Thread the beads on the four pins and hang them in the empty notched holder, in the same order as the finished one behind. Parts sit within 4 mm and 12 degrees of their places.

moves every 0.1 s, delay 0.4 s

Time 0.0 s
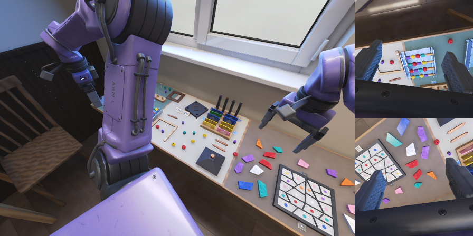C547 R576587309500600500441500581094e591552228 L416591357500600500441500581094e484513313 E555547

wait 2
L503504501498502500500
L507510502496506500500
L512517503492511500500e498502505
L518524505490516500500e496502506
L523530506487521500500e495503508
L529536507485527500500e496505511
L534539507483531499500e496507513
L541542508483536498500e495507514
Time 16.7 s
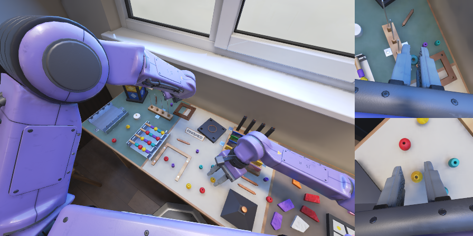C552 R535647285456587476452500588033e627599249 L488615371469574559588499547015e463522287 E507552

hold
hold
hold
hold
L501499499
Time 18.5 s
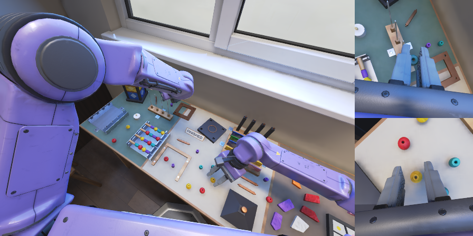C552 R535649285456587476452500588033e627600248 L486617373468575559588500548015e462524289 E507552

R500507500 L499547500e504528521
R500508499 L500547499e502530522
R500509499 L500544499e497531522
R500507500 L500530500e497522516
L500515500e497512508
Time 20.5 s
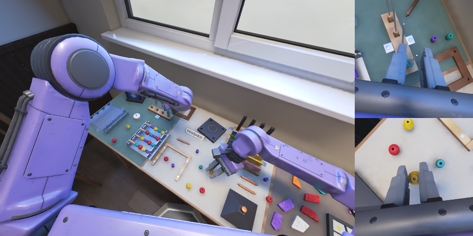C552 R530641293454587481463500593020e623602257 L486626373469574559588500547025e455529296 E507552

R467479553501518500500 L446512469490495493500
R468478553501518500500 L447520469490494493500
R468478553501518500500 L449525470490494493500e453501493
R469478553501518500500 L450527470490494494500e454506494
R469479553501517500500 L451528470490495494500
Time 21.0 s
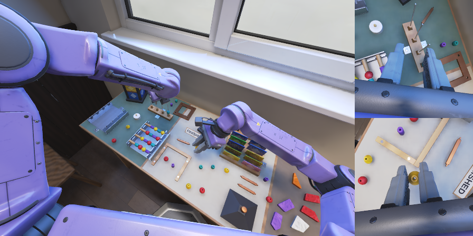C552 R516631316450587493488501599020e609604275 L471615364471582550585498552033e436520289 E507552

R468480553501517500500 L451528471490495494500
R468481553501518500500e456486525 L451528471490495494500
R468484554501518500500e453486522 L452527471490494494500
R468488555501518500500 L452527470490494494500
R468493556501517500500 L453528471491494493500
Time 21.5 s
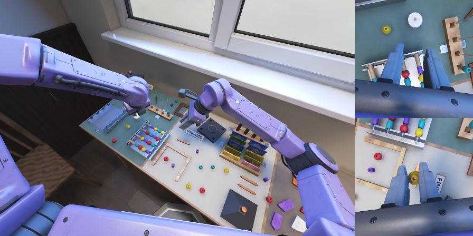C552 R502621339451587506514501599020e592599289 L449626351477591535581498559033e416521285 E507552

R469497555502517500500 L455529473491495494500e459522483
R472500549502516500500 L465531478492496495500
R477501541502513500500 L476530485494497497500
R486501526501508500500 L488521492497498498500
R495500513501504500500
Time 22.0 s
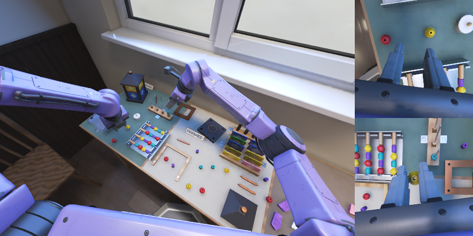C552 R489616360453587517537502593020e574593297 L429637339483596521576499565033e401527280 E507552

R501500504
hold
hold
hold
hold
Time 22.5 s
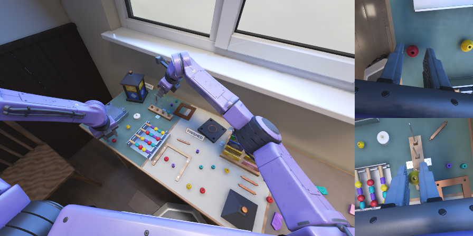C552 R479615375457587525552501585020e557586299 L419648332488598513573500569033e392534277 E507552

R495500504 L500503500
R490501506 L500505500
R490504506 L499508500499500500500
R494509503 L499508500
R499512501 L500508500
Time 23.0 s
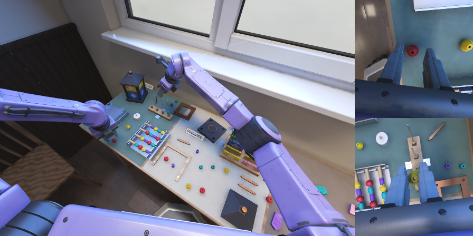C552 R479615375457587526552500585020e556586299 L419648333488598513573500569033e392534278 E507552

R501515500 L501508500
R501525500 L500508500
R500538500 L499508500
R499548500 L499510500
R500547500 L500510500
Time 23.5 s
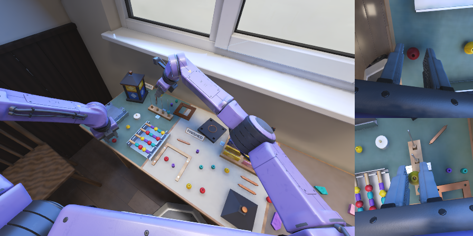C552 R477618377457587526552500585020e552586299 L419651333488599512573500569033e392535280 E507552

R501533500 L500508500e499506504
R501516500
hold
R500500499500500499510 L500500499500500500467
hold
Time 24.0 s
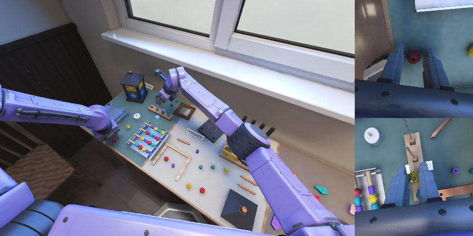C552 R476634377457587526552500585020e552593297 L419655333488599512573500569033e393537282 E507552

R500499500500500500500 L501500500
hold
R500496500 L500497500
R500479500 L501483501
R501458500e503484504 L504468503
